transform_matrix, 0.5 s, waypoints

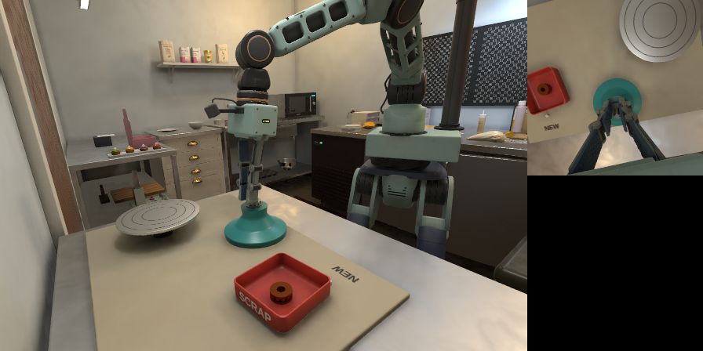R 641 -226 110, 12 -5 -99, -35 -94 0, 17. Camera 1077 101 306, -80 -53 -28, -53 84 -5
matrix: 0.929 -0.350 0.119 0.641 -0.347 -0.937 -0.048 -0.226 0.128 0.004 -0.992 0.110; gripper: 0.017

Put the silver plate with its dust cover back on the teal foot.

matrix: 0.929 -0.351 0.121 0.640 -0.347 -0.936 -0.053 -0.226 0.132 0.007 -0.991 0.121
